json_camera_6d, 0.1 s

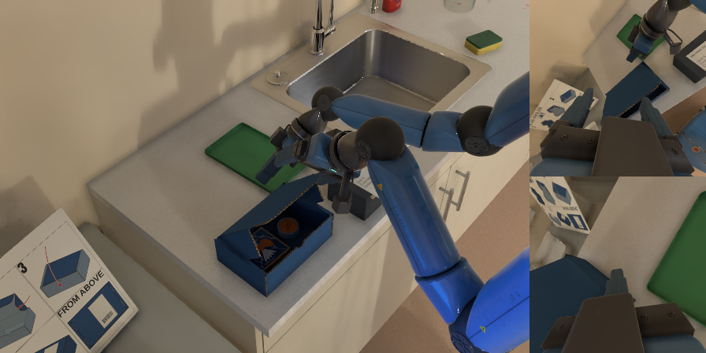R -4 1 1353, -63 70 32, 0 -41 91, 0. L 70 -16 1099, -47 17 87, 85 35 39, 85. Base. Camera 1049, -3 -71 -71
{"right": {"position": [-0.004, 0.001, 1.353], "rotation": [-0.773, -0.578, -0.262, 0.000, -0.414, 0.910], "gripper": 0.000}, "left": {"position": [0.070, -0.016, 1.099], "rotation": [0.240, -0.919, 0.312, 0.849, 0.355, 0.392], "gripper": 0.085}, "base": [0.000, 0.000, 0.000]}

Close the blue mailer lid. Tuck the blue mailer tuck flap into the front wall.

{"right": {"position": [-0.011, 0.022, 1.357], "rotation": [-0.799, -0.538, -0.269, -0.068, -0.363, 0.929], "gripper": 0.000}, "left": {"position": [0.067, -0.032, 1.108], "rotation": [0.297, -0.882, 0.366, 0.835, 0.426, 0.348], "gripper": 0.085}, "base": [0.000, 0.000, 0.000]}
